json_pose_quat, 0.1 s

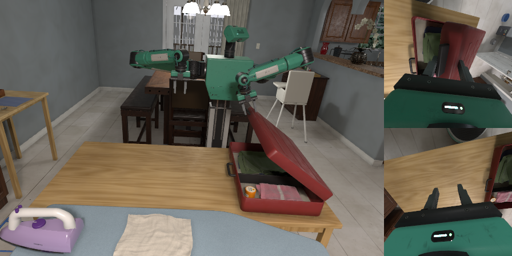R 424 -333 1231, 0 0 -100, 1 100 0, 48. L 460 101 1141, 1 36 -93, 3 93 36, 53. Base. Camera 1864 -295 1633, -91 3 -41, 1 100 6
{"right": {"position": [0.424, -0.333, 1.231], "rotation": [0.002, 0.003, 1.000, 0.001], "gripper": 0.048}, "left": {"position": [0.460, 0.101, 1.141], "rotation": [0.002, 0.017, 0.983, 0.184], "gripper": 0.053}, "base": [0.000, 0.000, 0.000]}

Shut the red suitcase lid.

{"left": {"position": [0.460, 0.084, 1.118], "rotation": [0.004, 0.016, 0.976, 0.215], "gripper": 0.050}}
